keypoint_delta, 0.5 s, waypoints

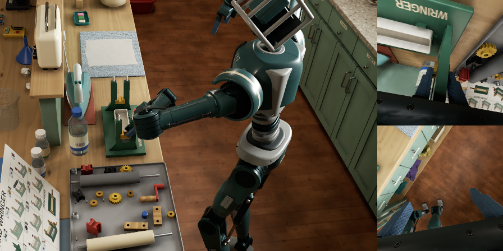R 238 1093 1953, -23 96 12, 50 1 87, 110. L -114 1312 1466, -65 75 -13, 19 0 -98, 27. Base. Camera 2286, 6 65 76, 100 -9 0

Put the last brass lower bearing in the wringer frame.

R500500500 L500525500498500509502500491 B500500500
